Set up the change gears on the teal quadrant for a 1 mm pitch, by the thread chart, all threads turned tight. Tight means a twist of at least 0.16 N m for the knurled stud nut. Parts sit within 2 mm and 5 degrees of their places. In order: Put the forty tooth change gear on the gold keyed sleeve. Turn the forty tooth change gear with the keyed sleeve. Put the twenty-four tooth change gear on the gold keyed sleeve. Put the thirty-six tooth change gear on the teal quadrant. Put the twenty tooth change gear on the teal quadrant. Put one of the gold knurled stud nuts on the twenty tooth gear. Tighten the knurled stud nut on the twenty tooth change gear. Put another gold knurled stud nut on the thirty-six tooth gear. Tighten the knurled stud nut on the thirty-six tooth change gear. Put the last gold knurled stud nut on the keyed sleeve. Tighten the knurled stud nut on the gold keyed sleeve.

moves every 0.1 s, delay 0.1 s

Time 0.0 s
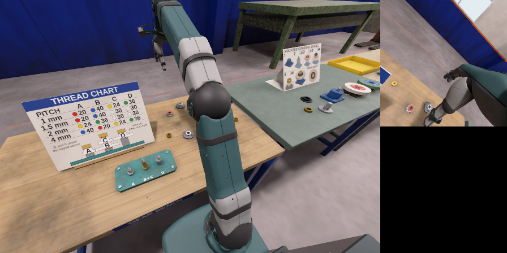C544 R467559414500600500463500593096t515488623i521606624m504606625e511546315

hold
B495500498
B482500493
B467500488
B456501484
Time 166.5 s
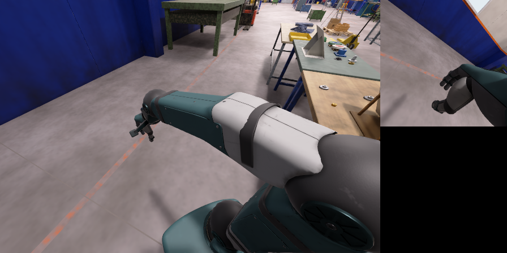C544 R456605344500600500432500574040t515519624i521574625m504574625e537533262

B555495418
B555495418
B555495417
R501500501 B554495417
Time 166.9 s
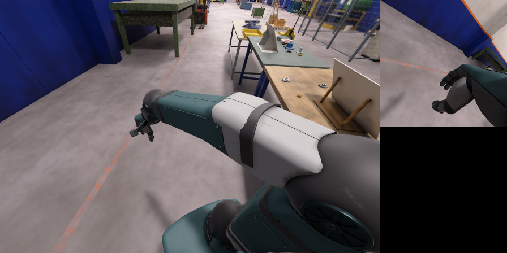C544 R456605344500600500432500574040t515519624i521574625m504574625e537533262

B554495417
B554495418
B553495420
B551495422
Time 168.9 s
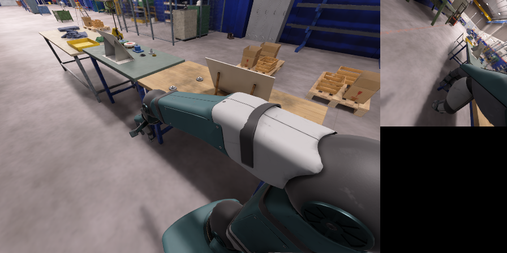C544 R456605344500600500432500574040t515519624i521574625m504574625e537533262

R500500500 B508499490
B504499494
hold
hold
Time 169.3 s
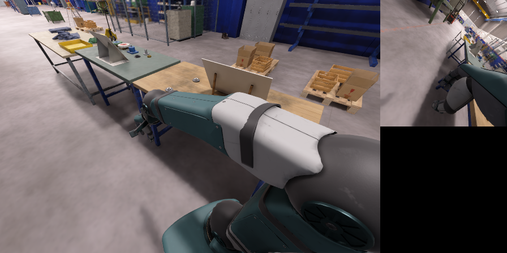C544 R456605344500600500432500574040t515519624i521574625m504574625e537533262

R504500508500502500500 B500500500
R509501519500505500500
R515502530500508500500
R520503539500510500500
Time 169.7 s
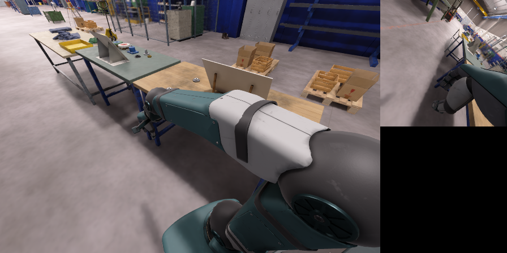C544 R459606349500600500436500577040t515519624i521574625m504574625e536533263

R523503546500512500500
R526503551500512500500
R527503551501511500500
R527503551501511500500
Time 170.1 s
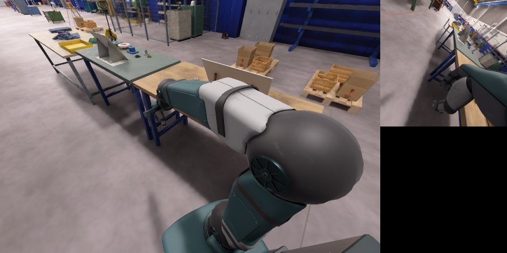C544 R469607371500600499453501588040t515519624i521574625m504574625e527532273

R527503551501510500500
R528503551501510500500
R528503551501509500500
R528503551501509500500
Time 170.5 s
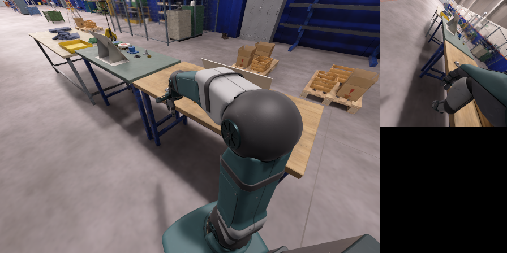C544 R478608390500600500465500594040t515519624i521574625m504574625e524533283

R528504551500508500500
R528503551501507500500
R527503550501507500500
R527503550501507500500
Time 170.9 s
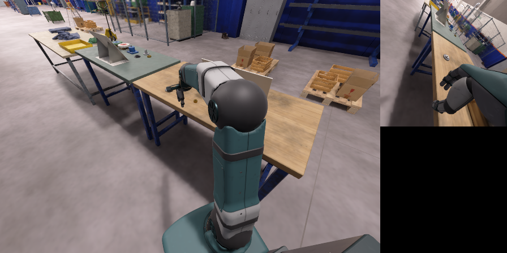C544 R491610415500600499478501597040t515519624i521574625m504574625e521539304

R527503551501506500500
R526504550501506500500
R526505550501505500500
R525508549501505500500
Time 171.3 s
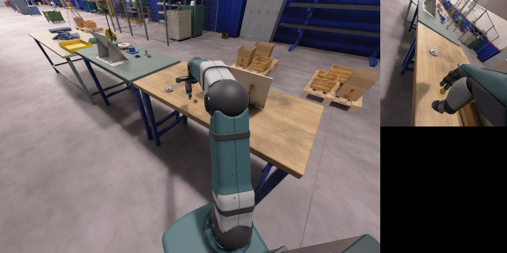C544 R500611434500600499486501599040t515519624i521574625m504574625e521546317

R524518545501504500500
R520529538501504500500
R514536525
R507538513
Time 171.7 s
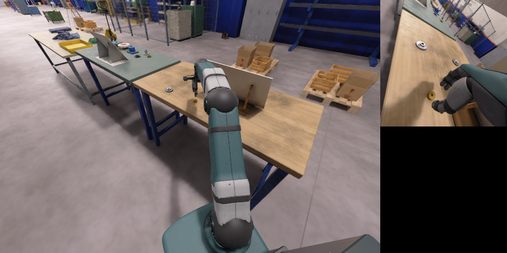C544 R510623452500600499492501600040t515519624i521574625m504574625e523562336

R503530505
R501519502
R501509501
hold
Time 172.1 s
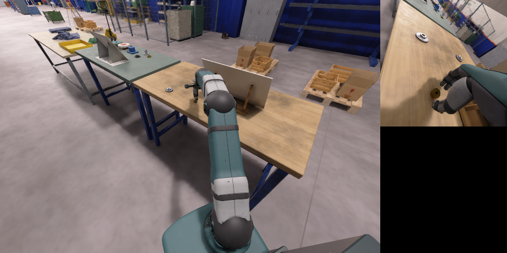C544 R510632454500600500492500600040t515519624i521574625m504574625e523565338

hold
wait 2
R499504502t501502500i500499500m500499500
R498509505t501508499i500495499m500497499
R498511504t500503500i500499500m500499500
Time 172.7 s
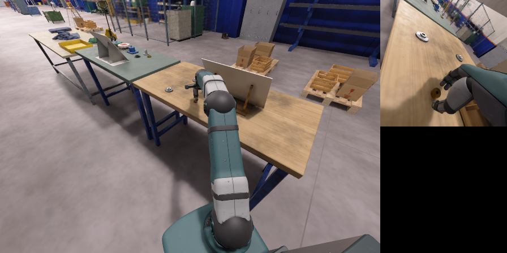C544 R510633455500600500492500600039t515520624i521574625m504574625e523567340

R499510501t500509498i500495499m500497499
R500506500t500501500i500500501m500499500
Rt501507499i500496500m500497500
Rt500499501i500500501m500500501
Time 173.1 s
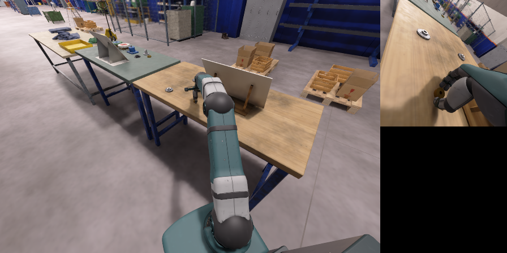C544 R510637455500600500492500600029t515527623i521570625m504571625e523568340

Rt500505499i500496499m500498500
Rt501511498i500492498m500495499
Rt501516496i500489497m500493498
Rt501514496i499489497
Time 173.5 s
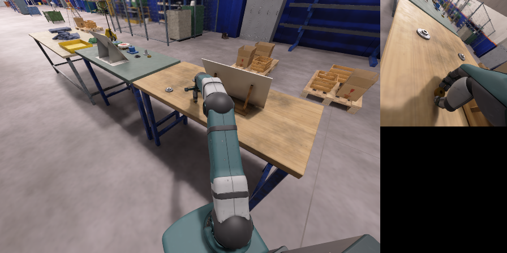C544 R510637455500600500492500600021t516531623i521567625m504567624e523568340

Rt501514496i499487497m500495499
hold
Rt502515496
Rt501510497i500492498m500498499
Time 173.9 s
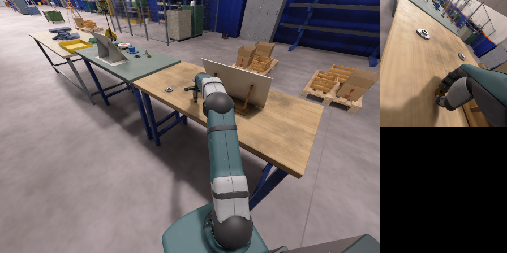C544 R510637455500600500492500600019t515531623i521566625m504565624e523568340

hold
R500499500
R500492500t502510497
R500482499
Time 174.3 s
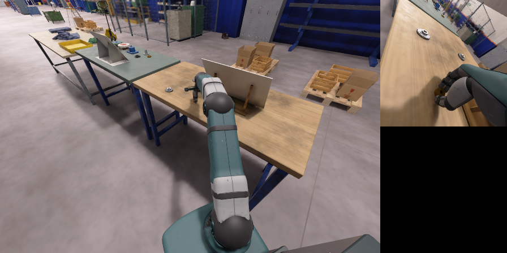C544 R510636455500600500492500600020t515531623i522567625m504565624e523567340

R500471498
R501463495
R502464489
R502469484
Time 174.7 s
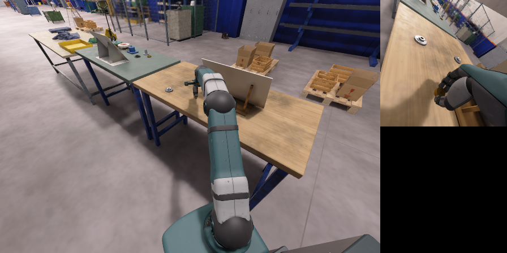C544 R510623453500600500492500600020t515531623i522567625m504565624e523562336

R501478485
R501488489
R501495494
hold
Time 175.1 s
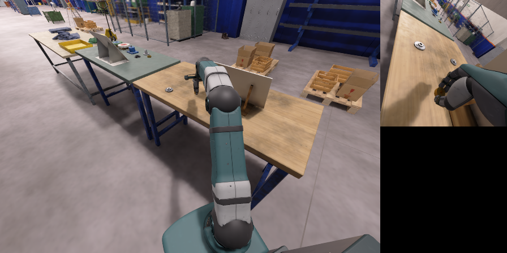C544 R511615448500600500492500600020t515531623i522567625m504565624e524557331

R500500500
hold
hold
hold
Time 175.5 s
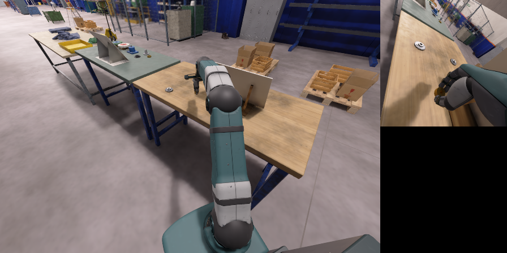C544 R511615448500600500492500600020t515531623i522567625m504565624e524557331

R500494497
R501489491
R502489480
R504493469
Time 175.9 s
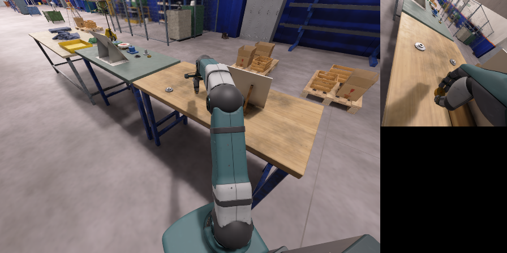C544 R511612443500600500492500600020t515531623i522567625m504565624e524553327

R504495459t502511497i499491498m501498500
R505495453t502513496i499490497m501497500
R505494451499501500500t502515495i499488496m500497499
R505495451t502516495m500496499
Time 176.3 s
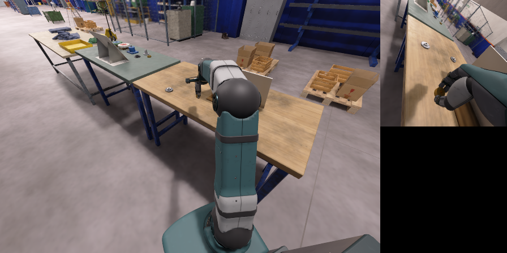C544 R513610424500600501493499600019t516531623i521566625m504565625e526541308

R505495450t502517494i499487496m500495498
R505495450t502517495
R505495451
R505495451
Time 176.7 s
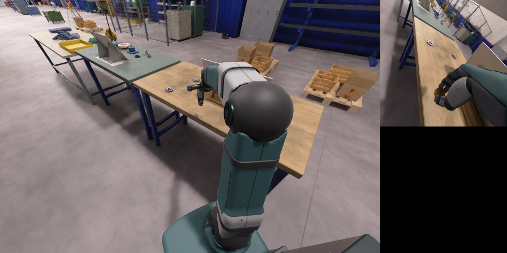C544 R515608405500600501493499600019t516531623i521566625m504565625e527535293

R505495450
R505495451
R505495457499501500500
R504496464
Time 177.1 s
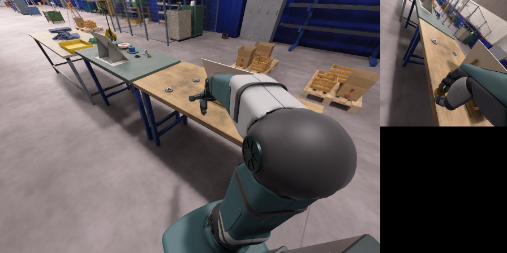C544 R517606381500600501494499600019t516531624i521566625m504565624e529532267

R502497475
R501498485
R501499493t502514495i499489497m500497499
Rt502511497i499491498m500498500
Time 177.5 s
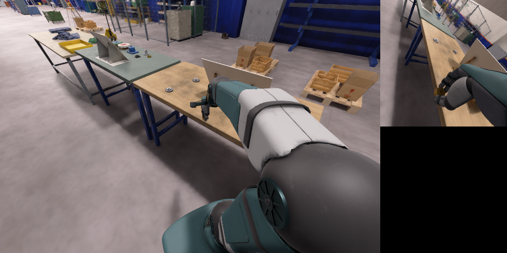C544 R518605373500600500494500600019t516531624i521566625m504565625e529533259

hold
hold
Rt501512497 B500500499
B500500496
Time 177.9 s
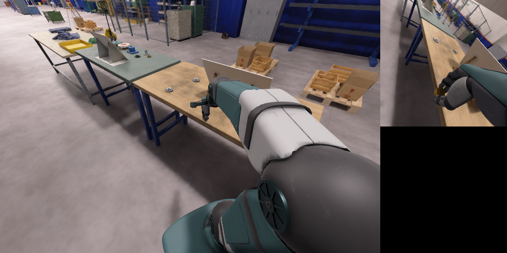C544 R518605373500600500494500600020t516531624i521567625m504565625e529533259

B500500492
B500500488
B500500483
B500500479
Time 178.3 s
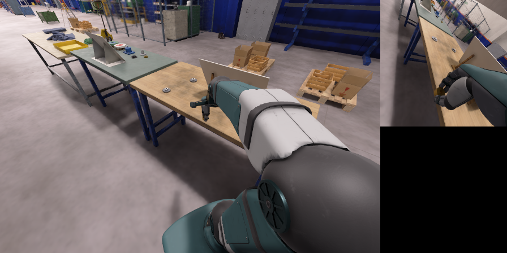C544 R518605373500600500494500600020t516531624i521567625m504565625e529533259

B500500475
B500500472
B500500468
R501500500 B500500464
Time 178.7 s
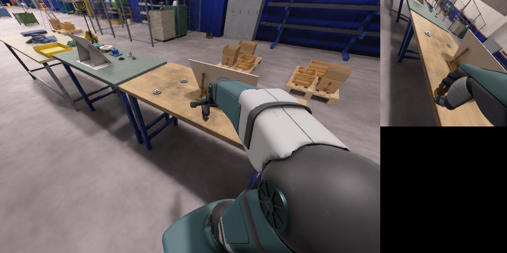C544 R518605373500600500494500600020t516531624i521567625m504565625e529533259

B500500460
Rt500511497 B500500456
B500500453
B500500450
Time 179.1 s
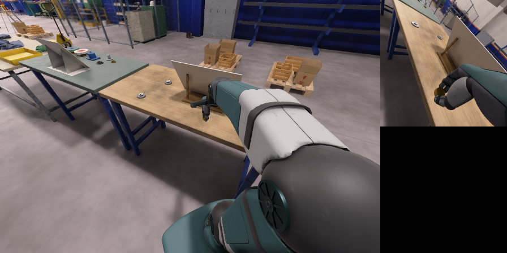C544 R518605373500600500494500600020t515531624i521567625m504565625e529533259

B500500447
B500500442
B500500439
B500500437
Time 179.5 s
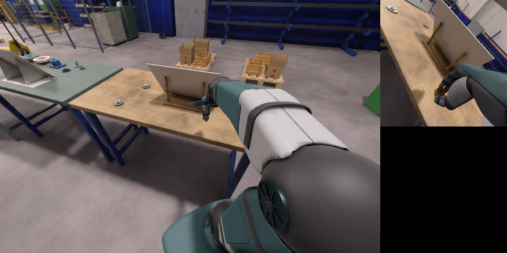C544 R518605373500600500494500600020t515531624i521567625m504565625e529533259

B500500435
B500500432
R501500500 B500500429
B499500426
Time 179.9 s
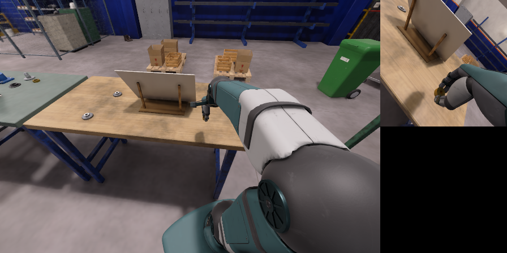C544 R518605373500600500494500600020t515531624i521567625m504565625e529533259

B499500425
B500500423
B500500421
B500500419
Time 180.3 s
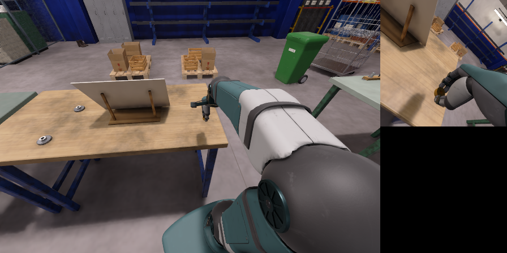C544 R519605373500600500494500600020t515531624i521567625m504565625e529533258

B500500418
B500500416
B500500415
B500500415
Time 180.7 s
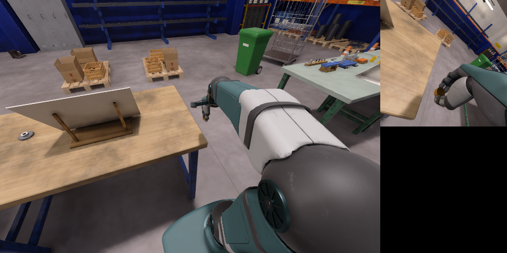C544 R518605373500600500494500600020t515531624i521567625m504565625e529533259

B500500414
B500500413
B500500413
B500500413
